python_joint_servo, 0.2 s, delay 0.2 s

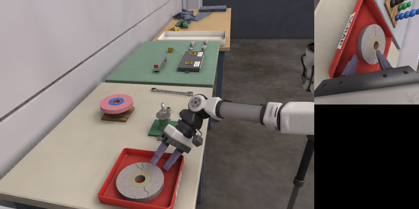R joints -77 99 99 114 -47 -69 4, 790 261 905, 58 44 -69, 55 41 73, 55. Torso joints 599. Base. Camera 699 854 1467, 13 -86 -50, -99 -11 -7
arm.servo_j([-1.345, 1.727, 1.728, 1.986, -0.819, -1.212, 0.064])
arm.gripper.move(0.055)
torso.move(0.599)
base.move(0.000, 0.000, 0.000)

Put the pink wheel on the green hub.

arm.servo_j([-1.350, 1.738, 1.711, 1.997, -0.839, -1.223, 0.069])
arm.gripper.move(0.046)
